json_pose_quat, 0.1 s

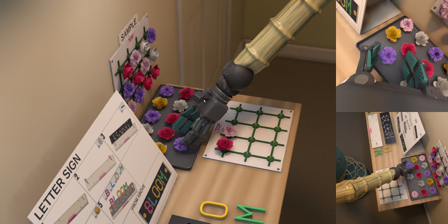R 780 55 46, 38 58 -73, 83 -56 -1, 66. Base. Camera 110 869 963, 52 -58 -62, -77 -64 -5
{"arm": {"position": [0.780, 0.055, 0.046], "rotation": [0.179, -0.821, -0.435, -0.324], "gripper": 0.066}, "base": [0.000, 0.000, 0.000]}

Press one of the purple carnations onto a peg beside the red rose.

{"arm": {"position": [0.783, 0.059, 0.041], "rotation": [0.179, -0.820, -0.436, -0.325]}}
